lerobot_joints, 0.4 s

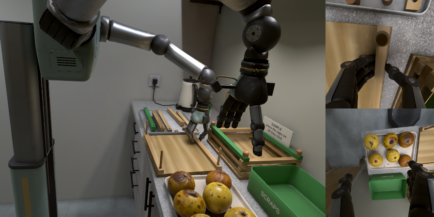R joints -37 126 27 98 -70 25 33, 505 -454 301, 0 0 -100, 0 100 0, 126, tips 0 -75 145, 23 74 147, 0 74 147, -23 74 147. L joints 82 6 -116 54 -65 13 -35, 606 77 35, -7 -3 -100, 100 6 -7, 20, tips 0 20 145, 23 -18 147, 0 -18 147, -23 -18 147. Torso joints 919. Base. Camera 198 -934 521, 21 93 -31, 98 -19 8
{"right_j1.pos": -37.0, "right_j2.pos": 125.9, "right_j3.pos": 27.4, "right_j4.pos": 98.5, "right_j5.pos": -70.3, "right_j6.pos": 25.3, "right_j7.pos": 32.6, "right_grip.pos": 100, "right_thumb_x.pos": 0.0, "right_thumb_y.pos": -75.3, "right_thumb_z.pos": 145.1, "right_index_x.pos": 23.0, "right_index_y.pos": 73.7, "right_index_z.pos": 146.7, "right_middle_x.pos": 0.0, "right_middle_y.pos": 73.7, "right_middle_z.pos": 146.7, "right_ring_x.pos": -23.0, "right_ring_y.pos": 73.7, "right_ring_z.pos": 146.7, "left_j1.pos": 82.3, "left_j2.pos": 5.9, "left_j3.pos": -115.6, "left_j4.pos": 53.7, "left_j5.pos": -65.0, "left_j6.pos": 12.9, "left_j7.pos": -35.2, "left_grip.pos": 16, "left_thumb_x.pos": 0.0, "left_thumb_y.pos": 20.0, "left_thumb_z.pos": 144.9, "left_index_x.pos": 23.0, "left_index_y.pos": -18.0, "left_index_z.pos": 146.7, "left_middle_x.pos": 0.0, "left_middle_y.pos": -18.1, "left_middle_z.pos": 146.8, "left_ring_x.pos": -23.0, "left_ring_y.pos": -18.3, "left_ring_z.pos": 146.8, "t1.pos": 918.8, "forward.pos": 0.0, "left.pos": 0.0, "turn_left.pos": 0.0}

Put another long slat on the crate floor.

{"right_j1.pos": -36.9, "right_j2.pos": 125.9, "right_j3.pos": 27.4, "right_j4.pos": 98.5, "right_j5.pos": -70.3, "right_j6.pos": 25.3, "right_j7.pos": 32.7, "right_grip.pos": 100, "right_thumb_x.pos": 0.0, "right_thumb_y.pos": -75.3, "right_thumb_z.pos": 145.1, "right_index_x.pos": 23.0, "right_index_y.pos": 73.6, "right_index_z.pos": 146.8, "right_middle_x.pos": 0.0, "right_middle_y.pos": 73.6, "right_middle_z.pos": 146.8, "right_ring_x.pos": -23.0, "right_ring_y.pos": 73.6, "right_ring_z.pos": 146.8, "left_j1.pos": 88.9, "left_j2.pos": 10.2, "left_j3.pos": -111.6, "left_j4.pos": 62.9, "left_j5.pos": -70.7, "left_j6.pos": 12.9, "left_j7.pos": -32.3, "left_grip.pos": 28, "left_thumb_x.pos": 0.0, "left_thumb_y.pos": 26.5, "left_thumb_z.pos": 144.8, "left_index_x.pos": 23.0, "left_index_y.pos": -26.0, "left_index_z.pos": 146.7, "left_middle_x.pos": 0.0, "left_middle_y.pos": -25.1, "left_middle_z.pos": 146.8, "left_ring_x.pos": -23.0, "left_ring_y.pos": -25.3, "left_ring_z.pos": 146.8, "t1.pos": 918.8, "forward.pos": 0.0, "left.pos": 0.0, "turn_left.pos": 0.0}
